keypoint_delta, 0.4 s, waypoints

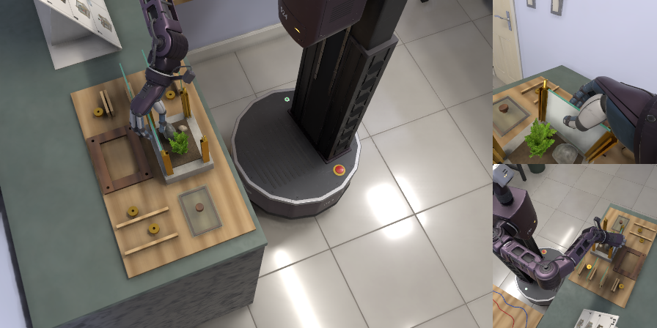R -187 1061 566, 17 88 -45, -81 -14 -57, 22, tips 12 22 105, 17 56 105, 3 57 105, -11 57 102, -23 59 92. Base. Camera 2066, 2 91 42, 100 -2 0

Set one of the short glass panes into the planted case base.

R490455493502502506495502501t500500500i500500500m500500500r500500500l500500500
